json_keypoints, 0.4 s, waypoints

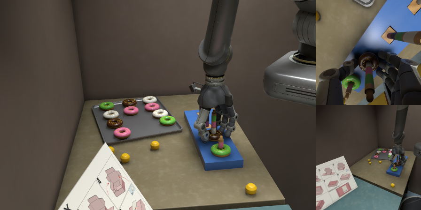R 296 196 53, 0 -1 -100, -22 -98 1, 56, tips 0 -40 176, 30 35 177, 0 39 178, -30 36 178. Camera -207 1144 629, 56 -72 -40, -80 -60 -3
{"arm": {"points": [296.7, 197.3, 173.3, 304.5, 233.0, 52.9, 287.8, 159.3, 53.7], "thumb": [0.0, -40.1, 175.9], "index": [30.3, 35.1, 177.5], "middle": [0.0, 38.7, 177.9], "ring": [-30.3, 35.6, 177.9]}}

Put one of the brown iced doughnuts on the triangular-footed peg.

{"arm": {"points": [297.2, 197.2, 172.7, 306.0, 237.2, 52.4, 287.6, 155.5, 53.0], "thumb": [0.0, -45.2, 176.0], "index": [30.3, 40.0, 177.5], "middle": [0.0, 43.3, 178.2], "ring": [-30.3, 40.4, 177.9]}}
